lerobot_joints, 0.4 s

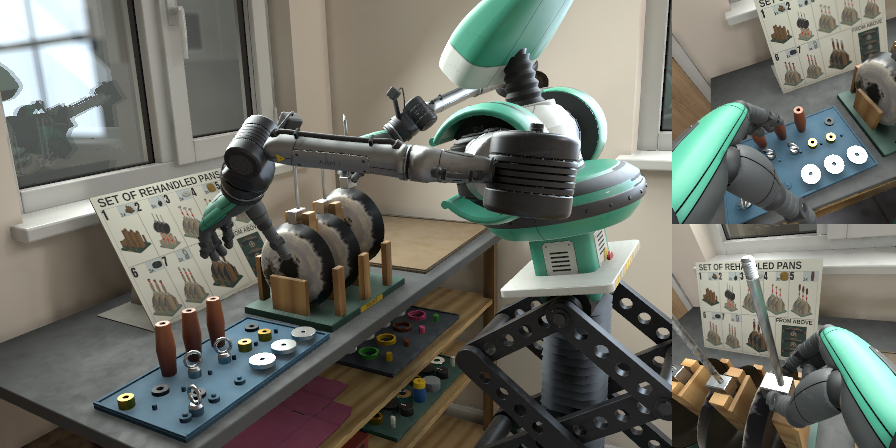R joints 142 52 -120 133 61 -35 118, 469 7 252, 3 70 -72, 100 -1 3, 8, tips 17 30 124, 16 61 125, 7 45 62, -10 43 56, -22 42 51. L joints 92 126 -72 111 130 -65 -10, 338 483 232, 0 -43 -91, -100 0 1, 96, tips 15 12 123, 21 -106 124, 4 -106 125, -13 -107 122, -28 -104 102. Torso joints 177. Base. Camera -275 1145 490, 55 -80 -25, -83 -56 -6
{"right_j1.pos": 141.5, "right_j2.pos": 52.2, "right_j3.pos": -119.6, "right_j4.pos": 132.8, "right_j5.pos": 61.0, "right_j6.pos": -35.0, "right_j7.pos": 118.0, "right_grip.pos": 8, "right_thumb_x.pos": 17.0, "right_thumb_y.pos": 30.3, "right_thumb_z.pos": 124.1, "right_index_x.pos": 15.7, "right_index_y.pos": 60.7, "right_index_z.pos": 125.5, "right_middle_x.pos": 6.8, "right_middle_y.pos": 45.3, "right_middle_z.pos": 62.2, "right_ring_x.pos": -10.0, "right_ring_y.pos": 43.2, "right_ring_z.pos": 55.6, "right_little_x.pos": -21.8, "right_little_y.pos": 41.7, "right_little_z.pos": 50.9, "left_j1.pos": 91.5, "left_j2.pos": 126.3, "left_j3.pos": -72.4, "left_j4.pos": 111.2, "left_j5.pos": 130.3, "left_j6.pos": -65.0, "left_j7.pos": -10.3, "left_grip.pos": 100, "left_thumb_x.pos": 15.1, "left_thumb_y.pos": 12.0, "left_thumb_z.pos": 123.1, "left_index_x.pos": 21.1, "left_index_y.pos": -105.7, "left_index_z.pos": 124.2, "left_middle_x.pos": 4.0, "left_middle_y.pos": -106.2, "left_middle_z.pos": 125.3, "left_ring_x.pos": -12.5, "left_ring_y.pos": -106.9, "left_ring_z.pos": 121.5, "left_little_x.pos": -28.1, "left_little_y.pos": -104.4, "left_little_z.pos": 102.2, "t1.pos": 176.8, "forward.pos": 0.0, "left.pos": 0.0, "turn_left.pos": 0.0}

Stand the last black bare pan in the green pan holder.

{"right_j1.pos": 140.2, "right_j2.pos": 52.3, "right_j3.pos": -119.9, "right_j4.pos": 133.1, "right_j5.pos": 58.6, "right_j6.pos": -35.0, "right_j7.pos": 118.5, "right_grip.pos": 0, "right_thumb_x.pos": 19.0, "right_thumb_y.pos": 58.3, "right_thumb_z.pos": 113.1, "right_index_x.pos": 21.2, "right_index_y.pos": 31.0, "right_index_z.pos": 111.5, "right_middle_x.pos": 6.8, "right_middle_y.pos": 45.3, "right_middle_z.pos": 62.2, "right_ring_x.pos": -10.2, "right_ring_y.pos": 43.5, "right_ring_z.pos": 55.3, "right_little_x.pos": -21.2, "right_little_y.pos": 40.9, "right_little_z.pos": 51.1, "left_j1.pos": 91.5, "left_j2.pos": 126.4, "left_j3.pos": -72.4, "left_j4.pos": 111.3, "left_j5.pos": 130.3, "left_j6.pos": -64.9, "left_j7.pos": -10.3, "left_grip.pos": 100, "left_thumb_x.pos": 15.1, "left_thumb_y.pos": 12.0, "left_thumb_z.pos": 123.1, "left_index_x.pos": 21.1, "left_index_y.pos": -105.7, "left_index_z.pos": 124.2, "left_middle_x.pos": 4.0, "left_middle_y.pos": -106.2, "left_middle_z.pos": 125.3, "left_ring_x.pos": -12.5, "left_ring_y.pos": -106.9, "left_ring_z.pos": 121.5, "left_little_x.pos": -28.1, "left_little_y.pos": -104.4, "left_little_z.pos": 102.2, "t1.pos": 176.9, "forward.pos": 0.0, "left.pos": -0.2, "turn_left.pos": 0.0}
